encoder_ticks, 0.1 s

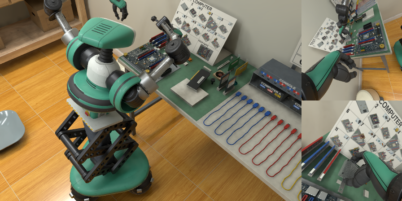R joints 136 10 -112 83 84 -65 76, 624 52 922, 2 1 -100, 100 0 2, 55, tips 15 12 124, 24 81 125, 7 82 125, -10 41 57, -22 41 52. L joints 28 126 -7 100 158 -71 -63, 456 364 1024, 1 0 -100, -49 87 0, 13, tips 15 -33 125, 24 -61 126, 7 -61 126, -10 -41 66, -21 -39 59. Torso joints 127. Base. Camera -416 -951 1964, 44 51 -74, 76 -65 -1
3598,2162,769,2994,3004,1304,2918,55,15,12,124,24,81,125,7,82,125,-10,41,57,-22,41,52,2370,3481,1968,3181,3846,1245,1335,13,15,-33,125,24,-61,126,7,-61,126,-10,-41,66,-21,-39,59,127,0,0,2048

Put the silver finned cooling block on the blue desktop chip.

3651,2185,790,3079,3026,1267,2963,40,16,30,122,23,72,125,6,71,124,-10,43,56,-21,41,52,2368,3480,1967,3182,3845,1246,1334,14,15,-32,125,24,-61,126,7,-60,126,-10,-41,66,-21,-40,59,128,0,0,2048
